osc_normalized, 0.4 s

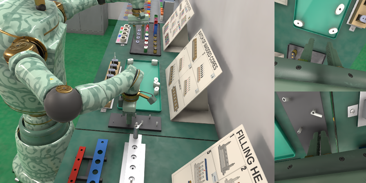R 465 -287 34, -1 0 -100, -14 -99 0, 5. L 542 233 170, 7 -12 -99, -99 8 -8, 30. Base. Camera 411 -941 678, 10 79 -60, 100 -8 5

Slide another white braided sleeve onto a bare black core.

[-0.004, -0.001, 0.068, 0.000, 0.000, 0.000, 0.88, 0.000, 0.000, 0.000, 0.000, 0.000, 0.000, 0.45, 0.000, 0.000, 0.000]
